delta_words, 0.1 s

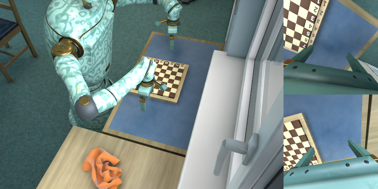R -25 994 779, 0 100 0, -32 0 -95, 110. L 119 995 1195, 0 100 -1, 9 1 100, 110. Base. Camera 1100, -4 78 63, 100 5 0

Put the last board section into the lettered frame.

R right 0 open 1 L right 1 up 1 away 8 tipaway 1 cw 3 B500500500
